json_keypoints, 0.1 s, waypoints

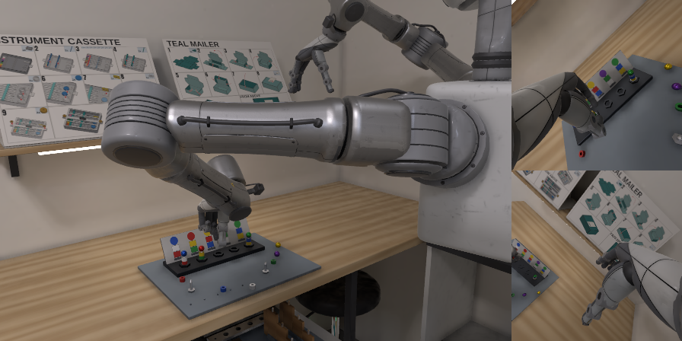R 544 -139 452, 0 0 -100, 100 0 0, 104, tips 9 -10 133, 25 112 135, 7 113 135, -11 113 131. L 606 170 79, 3 -1 -100, -92 39 -4, 9, tips 17 -32 122, 18 -69 124, 7 -47 80, -11 -43 71. Base. Camera -158 824 497, 67 -70 -23, -73 -69 -2
{"right": {"points": [544.7, -138.8, 571.8, 482.5, -138.9, 452.0, 606.2, -138.9, 451.6], "thumb": [8.8, -10.0, 133.1], "index": [24.9, 112.3, 134.9], "middle": [6.5, 112.7, 135.3], "ring": [-11.4, 113.1, 131.3]}, "left": {"points": [602.1, 171.2, 198.5, 592.8, 175.6, 78.0, 619.6, 164.2, 79.1], "thumb": [16.7, -32.4, 122.2], "index": [18.0, -68.8, 123.8], "middle": [7.1, -46.7, 79.7], "ring": [-10.8, -43.1, 70.9]}, "base": [0.0, 0.0, 0.000]}

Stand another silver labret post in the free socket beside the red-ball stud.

{"right": {"points": [544.7, -138.6, 571.7, 482.7, -138.7, 451.9, 606.4, -138.7, 451.6], "thumb": [8.8, -9.9, 133.1]}, "left": {"points": [533.0, 145.0, 200.6, 525.6, 147.4, 80.0, 552.6, 138.1, 81.5], "thumb": [17.3, -33.0, 122.2], "index": [17.8, -68.6, 123.8], "middle": [7.1, -46.9, 79.9], "ring": [-10.8, -43.1, 71.0]}, "base": [0.3, 0.0, 0.000]}
